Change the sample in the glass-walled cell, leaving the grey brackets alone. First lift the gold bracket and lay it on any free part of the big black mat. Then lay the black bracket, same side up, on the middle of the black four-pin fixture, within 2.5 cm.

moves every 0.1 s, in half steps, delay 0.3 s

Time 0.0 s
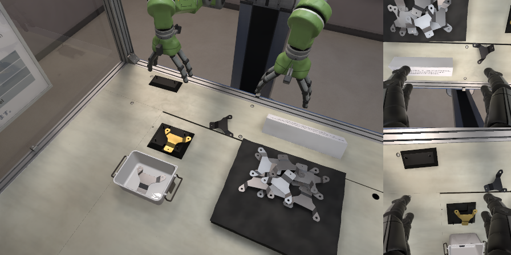C552 R477654432500600500589500454126t518426647i518574647m482574647r482426647e507614500 L568646392500600500411500546126t518574647i518426647m482426647r482574647e597610458

R501498504 L501498504
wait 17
R500498502 L498498502498500500500t500499500i500501500m500501500r500499500
R493494505498504502500t500506500i500494500m500494500r500506500 L478496501492500503500t500494500i500506500m500506500r500494500
R485490510495510505500t500512500i500489500m500489500r500511500 L454494501485500508500t500488500i500512500m500512500r500488500
R474484518493516505500t500511500i500489500m500489500r500511500 L429490498476500514500t500489500i500512500m500512500r500489500
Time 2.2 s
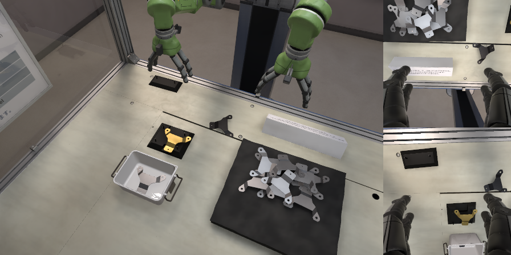C552 R477654432500600500589500454126t518426647i518574647m482574647r482426647e507614500 L568646392500600500411500546126t518574647i518426647m482426647r482574647e597610458

R467482521491518505500t500509499i500490499m500490499r500510499 L411486499470500514500t500491500i500511500m500511500r500489500e470538516
R463480522489520508500t500506500i500489500m500489500r500511500 L401486498466500517500t500494500i500511500m500511500r500489500
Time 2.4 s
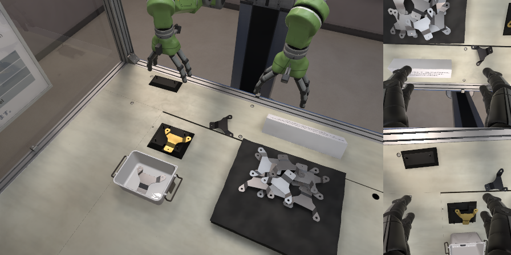C552 R476653432499600499588501453124t518430647i518570647m482570647r482430647e507614500 L565646391498600497411500546124t518570647i518430647m482430647r482570647e596611459

R465480521489520508500t500505500i500489500m500489500r500511500 L397486499464500519500t500495500i500511500m500511500r500489500
R465480521491520507500t500505500i500488500m500488500r500512500e493504507 L399486498464500519500t500495500i500511500m500511500r500489500e464542519
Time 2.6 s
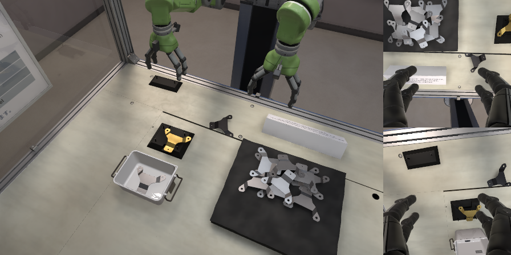C552 R473651434497600497585501447108t518438647i518562647m482562647r482438647e507615501 L557644390494599488411500546107t518562647i518439647m482439647r482562647e594616459

R467480521491520505500t500507500i500489498m500489498r500511498 L401486498466502519500t500493500i500511497m500511497r500489497
R467480521489520506500t500508500i500489493m500489493r500511493 L400486496466502519500t500492500i500511493m500511493r500489493
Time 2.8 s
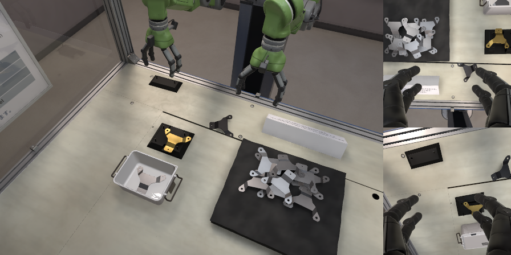C552 R469649436494600493581501441097t518442647i518556647m482556647r482445647e506617503 L546643390488596476411500546097t518558647i518445647m482445647r482555647e590619462

R467478521489520506500t500508500i500488487m500488487r500512487 L401486498464500519500t500491500i500512487m500512487r500488487
R467480521489520506500t500509497i500489486m500489486r500511486 L401486498464500519500t500491497i500511487m500511487r500489487
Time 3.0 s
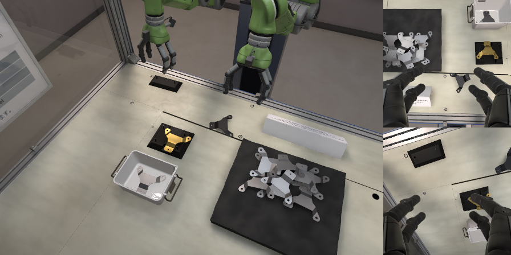C552 R465647438491599490576501435087t518445647i518548647m482548647r482452647e505618505 L535642389482592465411500546087t518555647i518452647m482452647r482548647e587624464

R467480521489520506500t500509493i500496493m500496493r500504493 L401488500464500519500t500491493i500504493m500504493r500496493
R467480521489520506500t500509490i500497496m500497496r500503496 L403488498464500517500t500492490i500503496m500503496r500497496
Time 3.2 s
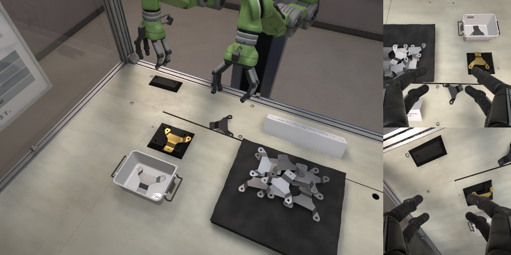C552 R461645439488598486571499430074t518451647i518540642m482540642r482460642e504619507 L524640388476586455411500546073t518549647i518460642m482460642r482540642e583627466

R469480521489520506500t500510487 L403486500464500517500t500490487
R469480521486520504500t500510495i500495498m500495498r500505498 L401486500464502519500t500491495i500504498m500504498r500496498
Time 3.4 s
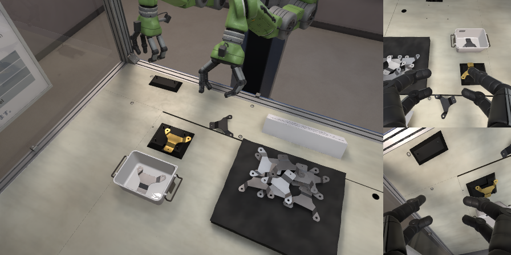C552 R458643441485597483566497425060t518457645i518533633m482533633r482467633e503620508 L514639388471578444411500546059t518543645i518468633m482468633r482533633e579631468

R468480519486518504500t500510501i500485494m500485494r500515494 L405488500464502519500t500490501i500514494m500514494r500486494
R472482518488516504500t500497503i500501500m500501500r500499500 L415490500468502517500t500503503i500499500m500499500r500500499
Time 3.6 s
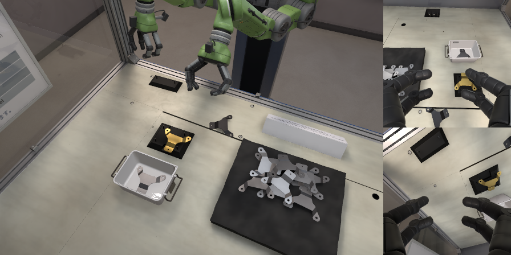C552 R455642443483597481562496422055t518461640i518533632m482533632r482467632e502621510 L506638387468571438411500546055t518538640i518468632m482468632r482533632e575634470

R478484515490514503500t500498496i500504501m500504501r500496501 L427492500472502514500t500501495i500496501m500496501r500504501
R486488512492510501500 L447492499477500511500t500502494
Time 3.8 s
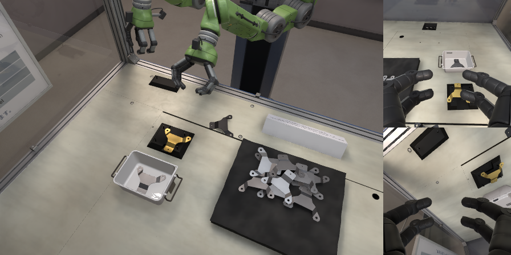C552 R450639445479595477555492417044t518469634i518529630m482529630r482471630e501623511 L492636387463559428411500546044t518531634i518471630m482471630r482530631e571637472

R491492509494508501500 L465494499485500508500
R497494505 L482496501491502505500
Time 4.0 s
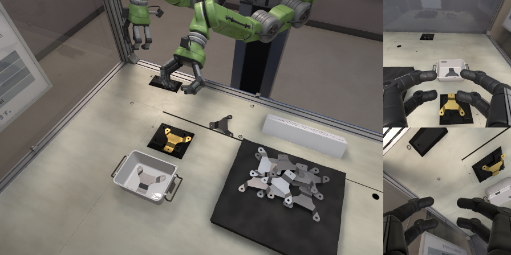C552 R447638447477594474550489414040t518469636i518525629m482525629r482475629e500624512 L483635387460549422411500546041t518531636i518474629m482474629r482526629e567638474

Rt500500499
hold
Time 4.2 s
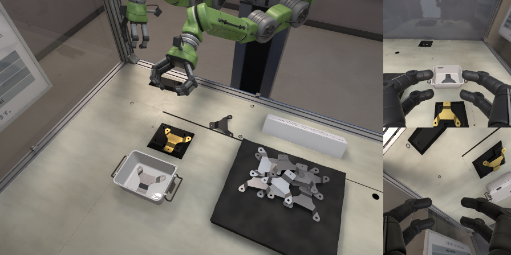C552 R445637448476593472547486413045t518469632i518530630m482530630r482470630e499625513 L478634387459542419411500546045t518531631i518470630m482470630r482530630e565639475

hold
hold
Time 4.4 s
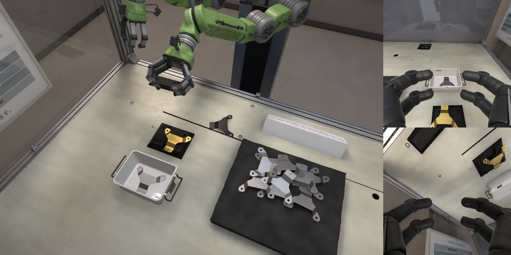C552 R444636448475593472546486412045t518469631i518530630m482530630r482470630e498626513 L476634387458540419411500546046t518531631i518469630m482469630r482531630e564639475

hold
R505496503 L504496501
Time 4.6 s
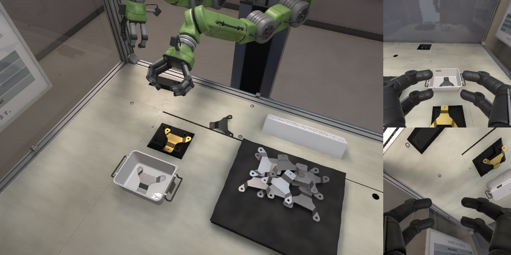C552 R444636448475593472546486412045t518469630i518530630m482530630r482470630e498625513 L476634387457539419411500546046t518531631i518469630m482469630r482531630e564639475

R507496503 L506496501
hold
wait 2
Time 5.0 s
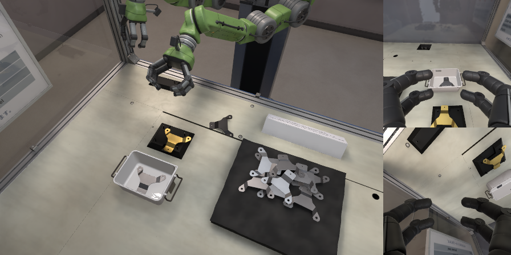C552 R444636448475593472546486412045t518469630i518530630m482530630r482470630e498625513 L476634387457539418411500547046t518531631i518469630m482469630r482531630e564639475

hold
R502500502 L504500501
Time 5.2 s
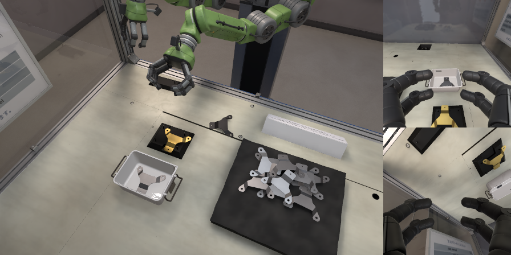C552 R445636448475593472546486412045t518469630i518530630m482530630r482470630e499625513 L477634387457539418411500547046t518531631i518469630m482469630r482531630e564640475

R502508502 L504508501
R504520501e500522498 L504522501e497522496
R504534501e499536496 L502536500e495538497
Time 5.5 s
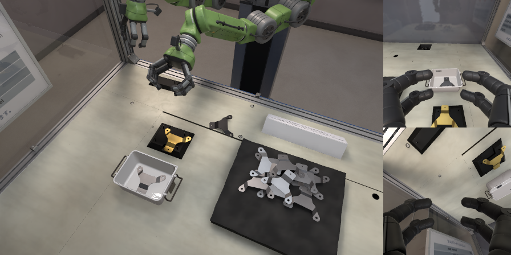C552 R445636448475593472546486412045t518469630i518530630m482530630r482470630e499625513 L477634386457539418411500547046t518531631i518469630m482469630r482531630e564639475

R502546502e497546496 L502546500e495548497
R502550500e498552498 L502548500e498548498
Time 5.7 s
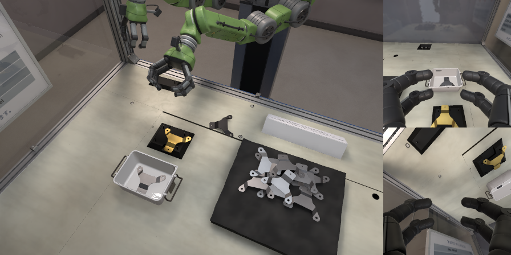C552 R445637448475593472546486412045t518469630i518530630m482530630r482470630e499626513 L477635387457539418411500546046t518531631i518469630m482469630r482531630e564640475

R502556502e500556498 L504556501e500552500
R504552501e500554498 L504552501e500550500
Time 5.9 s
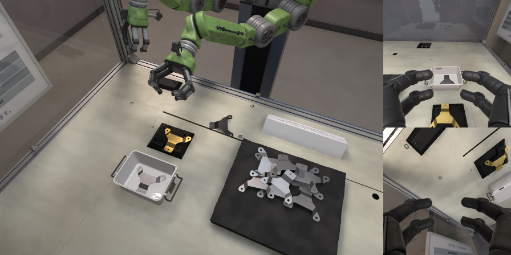C552 R445642448475593472546486412045t518469630i518530630m482530630r482470630e499630514 L477640386457539418411500546046t518531631i518469630m482469630r482531630e564644475

R504546501e499548496 L504546501e498546498
R504546501e499548496 L504546501e498546498
